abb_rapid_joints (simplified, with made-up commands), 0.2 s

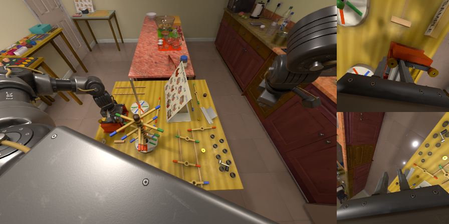R joints 129 16 -123 117 -75 0 116, 547 -222 420, 41 -29 -86, -81 32 -49, 26. L joints 74 74 -105 109 -62 -14 149, 360 494 115, -1 0 -100, -45 89 0, 33. Torso joints 933. Base. Head 22 54. Camera 118 28 759, 55 22 -81, 37 -93 0
T_ROB_R: MoveAbsJ [128.6,16.0,-123.3,117.0,-74.7,0.4,116.5], v10, fine, tool0;
T_ROB_R: g_MoveTo 25.8;
T_ROB_L: MoveAbsJ [73.8,73.8,-105.2,108.9,-62.2,-13.7,149.1], v10, fine, tool0;
T_ROB_L: g_MoveTo 33.5;
Set_torso [933.0];
Set_base [0.0,0.0,0.0];
Set_head [22.0,54.0];

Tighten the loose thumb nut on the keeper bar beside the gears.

T_ROB_R: MoveAbsJ [128.5,16.0,-123.3,117.0,-74.7,0.4,116.5], v10, fine, tool0;
T_ROB_L: MoveAbsJ [74.1,73.8,-105.5,109.0,-62.2,-13.5,152.9], v10, fine, tool0;
Set_head [21.9,54.0];
